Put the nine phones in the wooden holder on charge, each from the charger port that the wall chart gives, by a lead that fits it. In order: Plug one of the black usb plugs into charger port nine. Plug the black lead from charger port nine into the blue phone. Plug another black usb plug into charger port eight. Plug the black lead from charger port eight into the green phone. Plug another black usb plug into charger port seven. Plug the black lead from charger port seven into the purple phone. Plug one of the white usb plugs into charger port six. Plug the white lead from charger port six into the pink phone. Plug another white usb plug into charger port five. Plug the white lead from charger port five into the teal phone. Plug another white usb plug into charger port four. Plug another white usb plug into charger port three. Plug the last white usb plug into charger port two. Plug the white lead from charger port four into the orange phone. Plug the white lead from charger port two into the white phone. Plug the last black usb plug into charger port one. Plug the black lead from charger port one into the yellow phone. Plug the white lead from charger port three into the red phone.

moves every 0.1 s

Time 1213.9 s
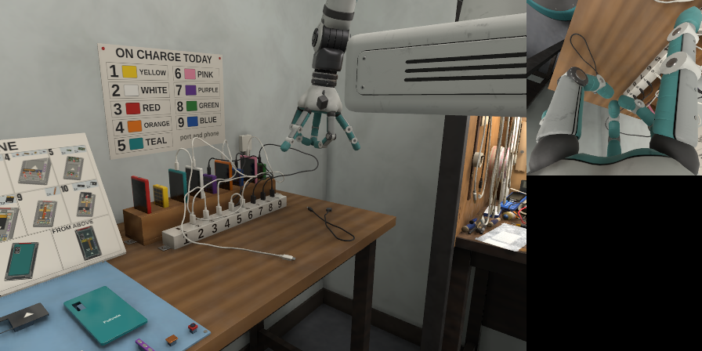C514 R530534464488599505459490591014t500484630i606466635m509512631r491512630l390465632e556384411

R535513505493531494500i508497492
R534514506494531494500
R532516509494531494500
R530517512495530493500i504499496r500501500
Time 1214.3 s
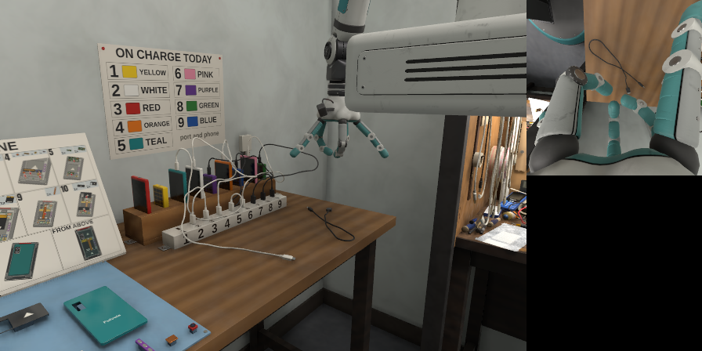C514 R545540467497600499503501600020t500482632i610464632m511515633r489514632l388464629e559388418

R528519514497529492500
R526520515498529492500
R526521515499529492500
R526521515500528491500
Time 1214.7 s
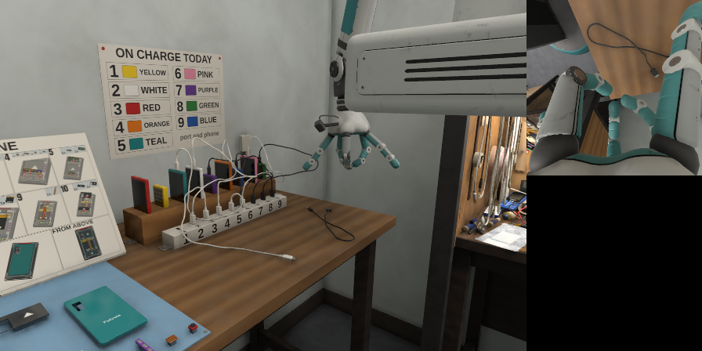C514 R556550474508600494544502590020t500482633i609465632m511515633r489515632l388464629e561396429

R525521515501528491500
R524523517502526491500
R524530522501519493500
R521537527501510496500
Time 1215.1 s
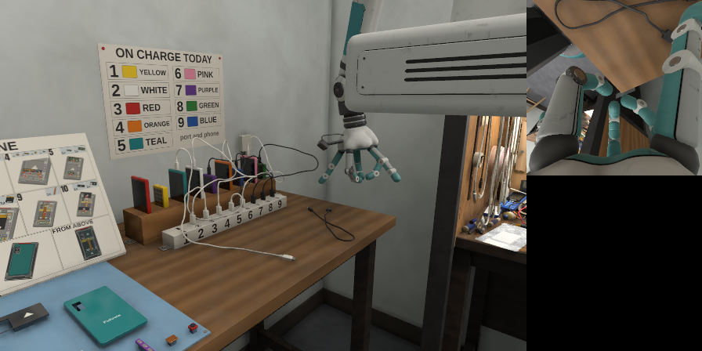C514 R567562482516598491571495571020t500482633i609465632m511515633r489515632l388464629e563408439

R513538524
R505533516500499500500
R501519507
R500506502
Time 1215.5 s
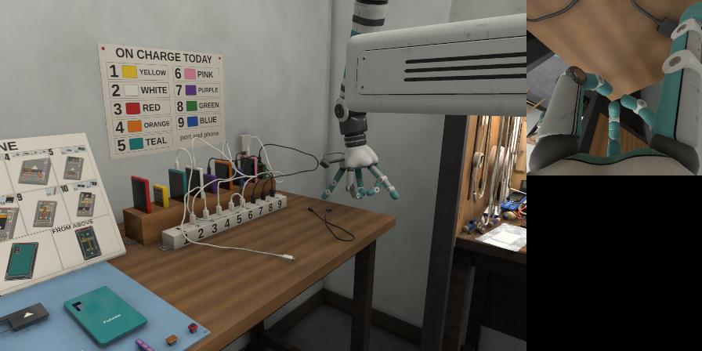C514 R569573489517598490571495570020t500482633i609465632m511515633r489515632l388464629e564421447

hold
hold
hold
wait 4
R500499498
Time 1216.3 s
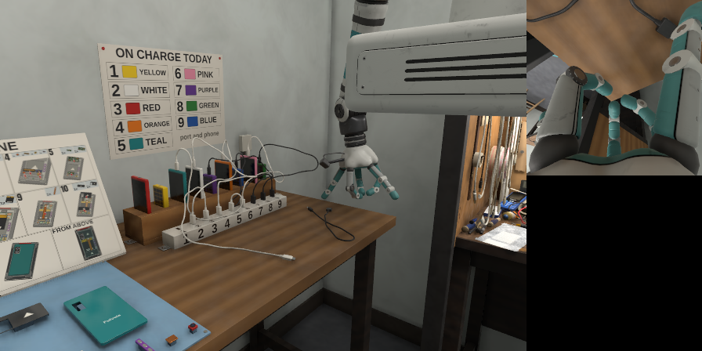C514 R569573489517598491571495570020t500482633i609465632m511515633r489515632l388464629e564422447

hold
hold
hold
R499509499
R499519499
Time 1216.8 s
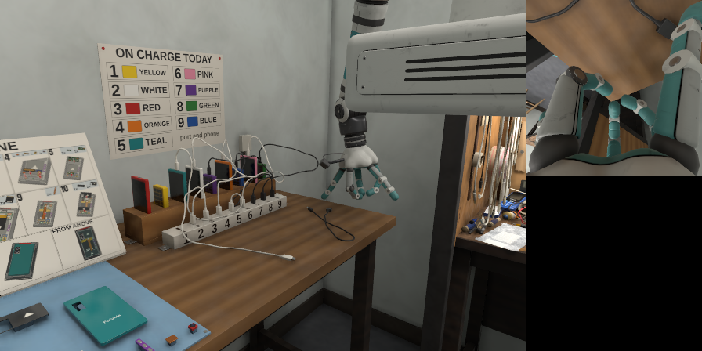C514 R569575489517598491571495570020t500482633i609465632m511515633r489515632l388464629e564423447

R499521499
R500516499
R501510499
R502506499
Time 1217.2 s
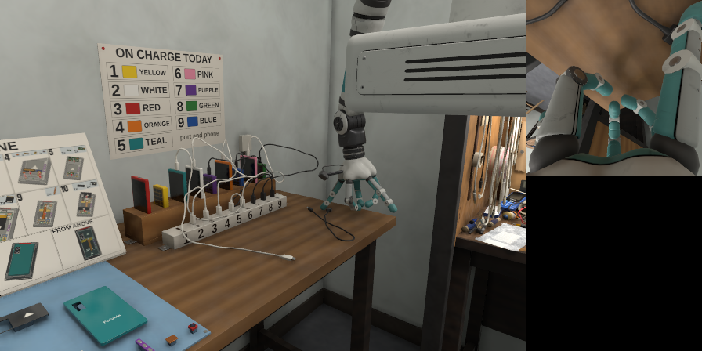C514 R569582489517598491571495570020t500482633i609465632m511515633r489515632l388464629e564429450

R505503497
R509500496
R512499495i502499498
R512499494i503499497
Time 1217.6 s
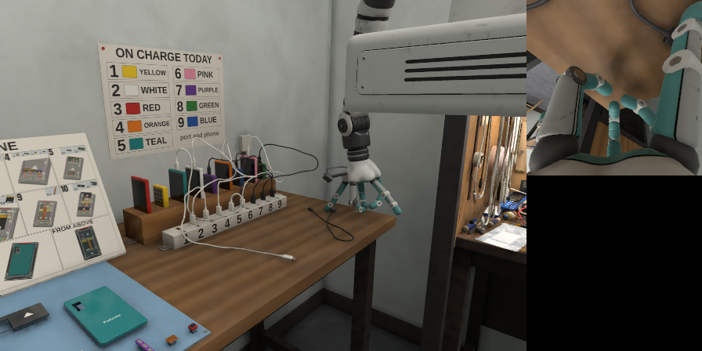C514 R572583487517598491571495570020t500482633i610465632m511515633r489515632l388464629e566429450

R512499495i502499498
R512499495i504498496
R512499493
R511499492i504499496
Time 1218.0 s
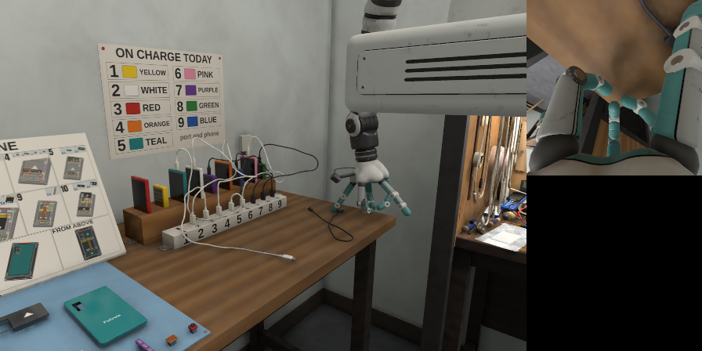C514 R577583485517598491571495570020t500482633i611464631m511515633r489515632l388464629e569428450

R511499492
R510499492
R510499492
R510499492i503499497
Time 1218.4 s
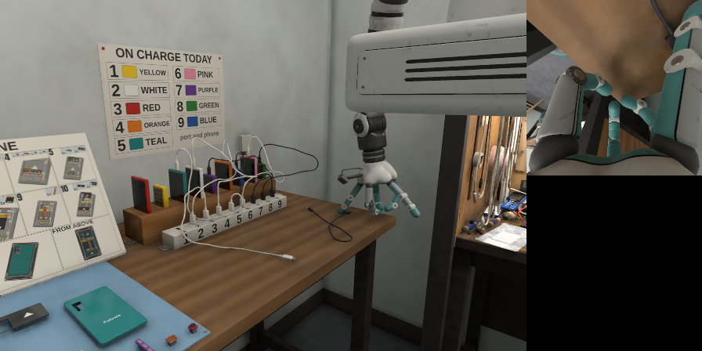C514 R581583482517598491571495570020t500482633i611464631m511515633r489515632l388464629e572427450

R507497494
R503494497
R500489499
R500483499i502499498
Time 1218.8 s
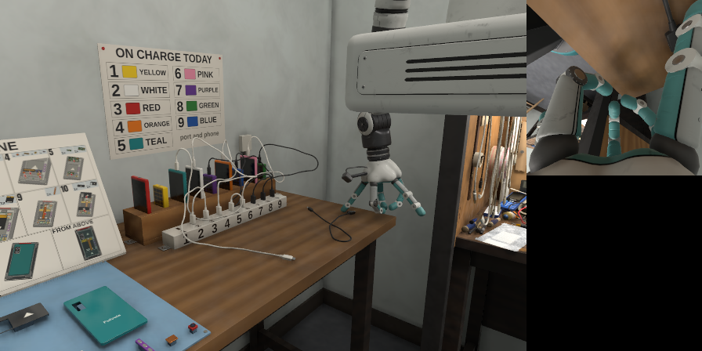C514 R583581481517598491571495570020t500482633i612464630m511515633r489515632l388464629e573425449

R500474499
R500470499
R500479499i500500499
R500492499
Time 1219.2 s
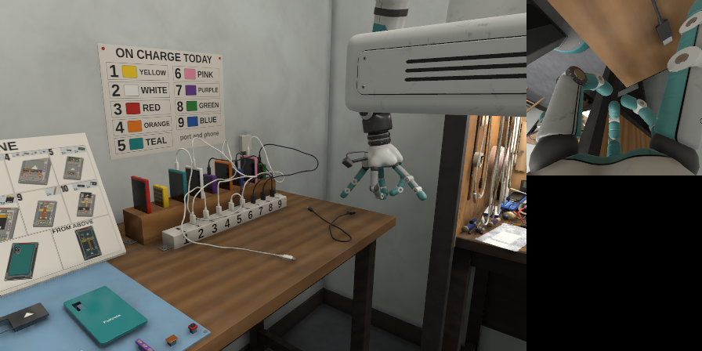C514 R583571481517598491571494570020t500482633i613463629m511515633r489515632l388464629e573416445

hold
Ri503499497
Ri504499496
Ri504499496
hold
Ri502499498
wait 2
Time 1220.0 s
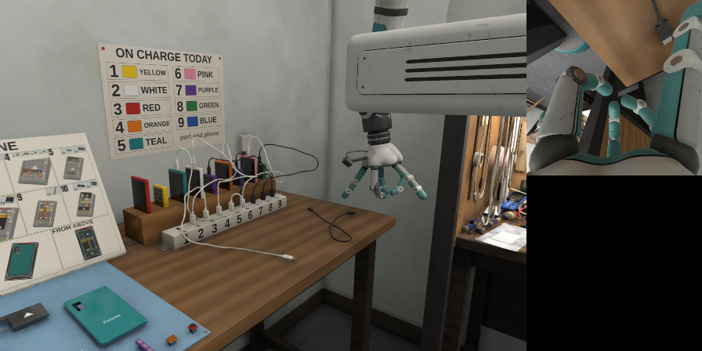C514 R583571481517598491571495570020t500482633i610464632m511515633r489515632l388464629e573416445

R497497499502510500500i503499497
R493495499505521500500
R490493500506527501500
R489493500505530501500
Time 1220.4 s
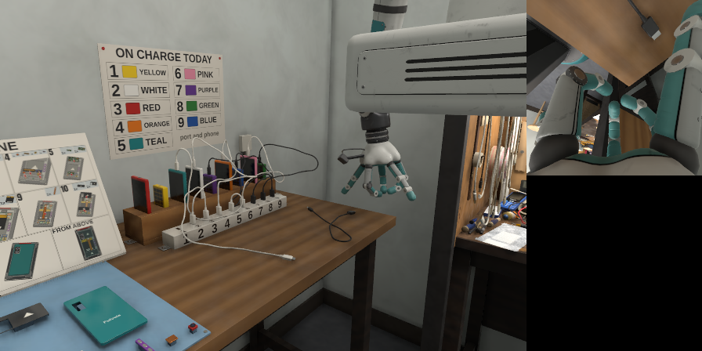C514 R580569481514599492586492550020t500482633i611464631m511515633r489515632l388464629e572415444

R489493500505531501500i503499497
R489494500505532501500
R489494501505532501500
R489494501504531501500
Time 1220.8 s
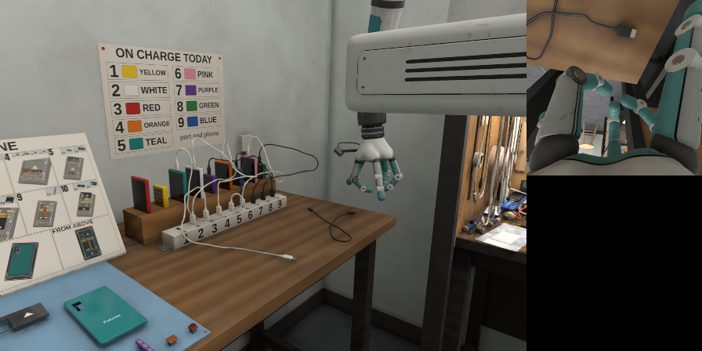C514 R575567482510599494599490504020t500482633i612464630m511515633r489515632l388464629e571412443

R489495502504531501500
R488496502504531502500
R488497503504531502500
R489497503503531502500
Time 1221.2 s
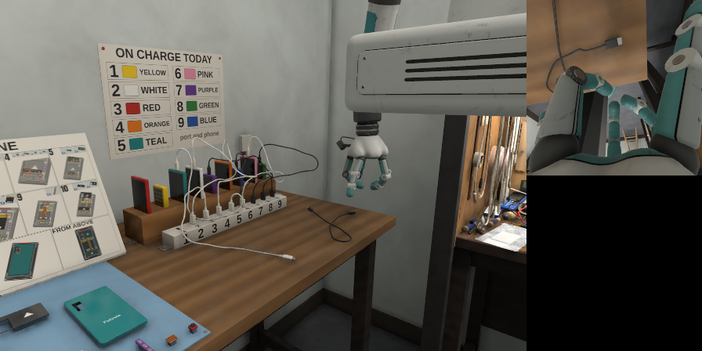C514 R570565484505600496591493459020t500482633i612464630m511515633r489515632l388464629e569411442

R489497503503532502500
R489497504503532502500
R489498504502531502500
R488499505502529502500
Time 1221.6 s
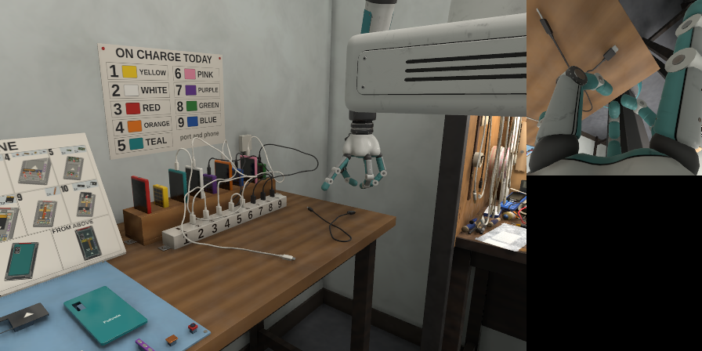C514 R565565486501600498562498422020t500482633i612464630m511515633r489515632l388464629e568411441

R484504507502518501500
R481507508502507501500
R487506505
hold
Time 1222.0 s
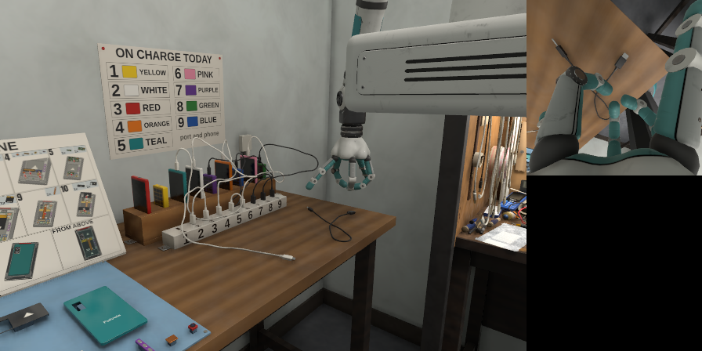C514 R559567489500600500548500412020t500482633i612464630m511515633r489515632l388464629e564414443

R501499499
hold
R500499499
hold
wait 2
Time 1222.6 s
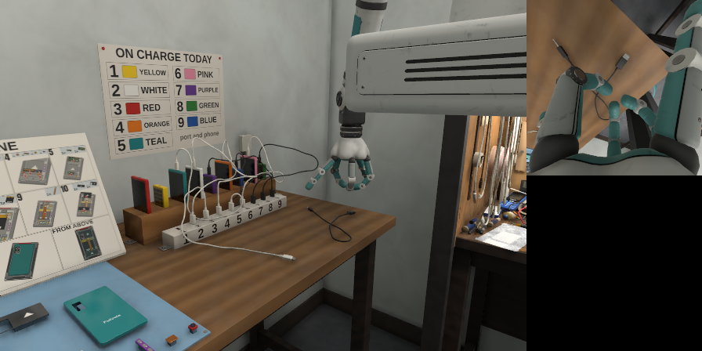C514 R558567489500600500548500412020t500482633i612464630m511515633r489515632l388464629e564414443

R501510498500499500500
R501521498
R500526498500499500500
R500525499500498500500
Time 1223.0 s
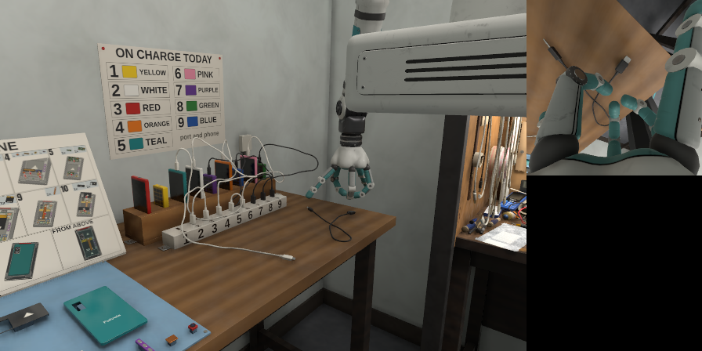C514 R558575489500600500549500413020t500482633i612464630m511515633r489515632l388464629e564420446

R500524498
R500524499
R500521499
R501516499
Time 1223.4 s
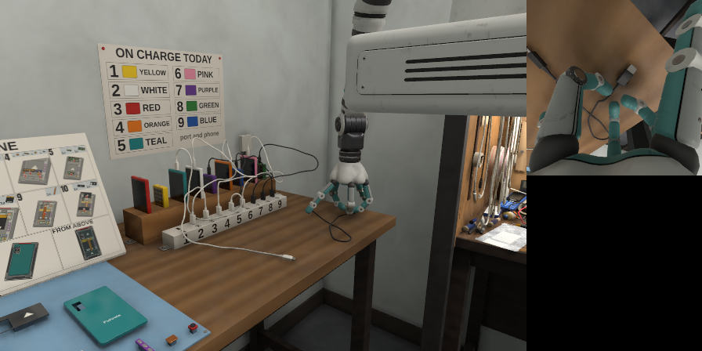C514 R558585489500600499550499414020t500482633i612464630m511515633r489515632l388464629e563428450

R501511499
R500507499
R500503499
hold
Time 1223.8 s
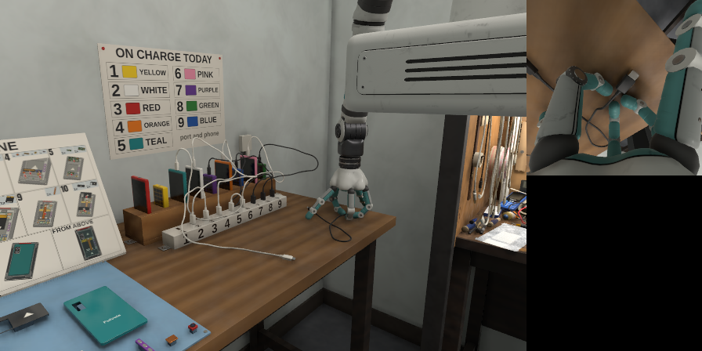C514 R558588489500600500550500414020t500482632i612464630m511515632r490515632l388464629e563431451

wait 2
Rt500503500i501500499m498498500r502497500
Rt500504500m497496500r503496500
Rt500504500
Rt500504501m497496501r503496501
